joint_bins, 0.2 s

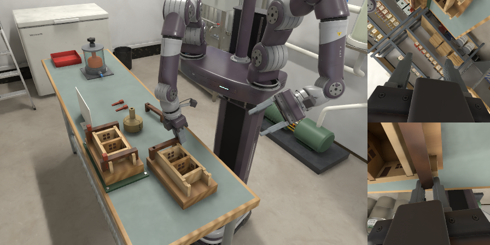R joints -29 41 28 90 26 31 16, 355 35 97, -23 14 -96, -20 -97 -9, 19. L joints 65 11 28 121 -111 -67 -115, 337 329 318, 71 -52 -47, 17 78 -61, 62. Torso joints 836. Base. Camera 982 614 782, -60 -55 -58, -69 72 3

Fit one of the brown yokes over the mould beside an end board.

123 136 121 123 107 136 154 0 128 128 128 128 128 128 128 167 128 128 128 128
